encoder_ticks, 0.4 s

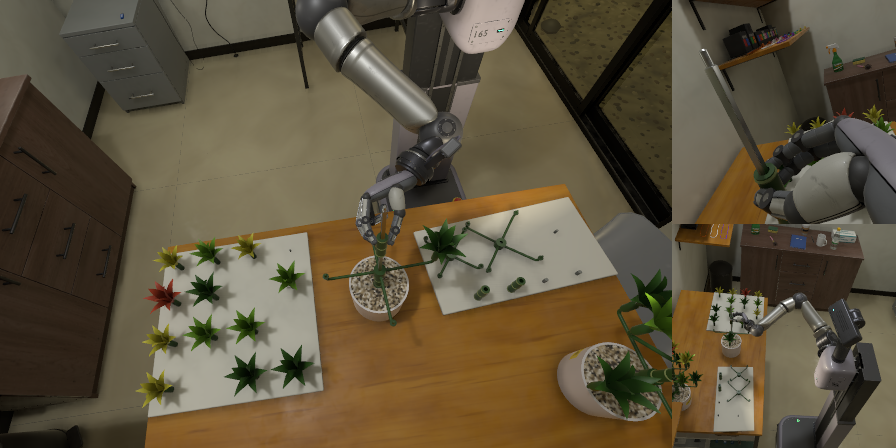R joints 121 56 46 107 28 86 7, 600 -348 318, 92 -18 -36, -19 -98 0, 12, tips 12 26 105, 20 51 105, 5 51 105, -9 36 47. Torso joints 842. Base. Camera 827 -409 807, -48 -1 -88, 13 99 -9
3430,2688,2569,3260,2369,3021,2129,12,12,26,105,20,51,105,5,51,105,-9,36,47,842,0,0,2048

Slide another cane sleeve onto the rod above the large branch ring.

3322,2650,2536,3227,2311,3005,2247,0,13,35,103,19,47,104,5,46,103,-9,36,47,843,0,0,2048
